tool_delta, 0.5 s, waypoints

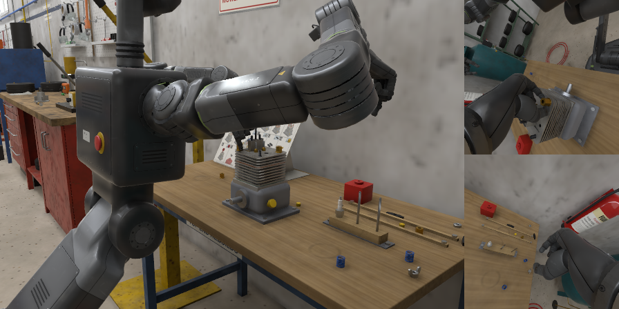R 301 120 871, 0 100 0, 93 0 37, 15, tips 15 26 124, 15 68 125, 6 43 74, -10 41 66, -21 40 59. L 22 263 1175, 25 97 4, -10 -1 100, 7, tips 15 -31 124, 15 -64 125, 6 -42 73, -10 -40 66, -21 -39 59. Base. Camera 1233, 0 24 97, 100 1 0

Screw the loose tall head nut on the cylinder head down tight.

R500500500t500500500i500500500m500500500r500500500l500500500 L500499500507499523493t502482494i502518495m500499498r500500498l500500498 B500500500
